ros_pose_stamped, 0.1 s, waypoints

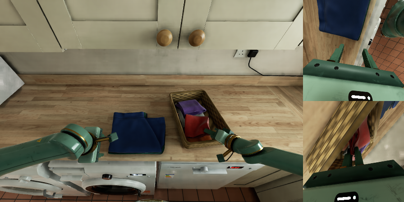R 440 -291 1005, 73 36 -58, 10 78 61, 9. L 327 205 1085, 37 0 -93, -93 0 -37, 57. Base. Head 0 46. Camera 99 0 1583, 70 0 -72, 0 -100 0
right_pose: {position: {x: 0.4403, y: -0.2906, z: 1.0047}, orientation: {x: 0.173, y: 0.872, z: 0.280, w: 0.362}}
right_gripper: {position: 0.0094}
left_pose: {position: {x: 0.3272, y: 0.2048, z: 1.0849}, orientation: {x: -0.695, y: 0.693, z: -0.134, w: 0.135}}
left_gripper: {position: 0.0571}
base: {forward: 0.0000, left: 0.0000, turn_left: 0.000}
head: {pan: 0.001, tilt: 0.799}

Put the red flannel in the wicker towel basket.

right_pose: {position: {x: 0.4396, y: -0.2914, z: 1.0025}, orientation: {x: 0.165, y: 0.878, z: 0.261, w: 0.366}}
right_gripper: {position: 0.0054}
left_pose: {position: {x: 0.3268, y: 0.2041, z: 1.0844}, orientation: {x: -0.695, y: 0.693, z: -0.134, w: 0.135}}
base: {forward: -0.0004, left: 0.0007, turn_left: 0.000}
head: {pan: 0.001, tilt: 0.804}
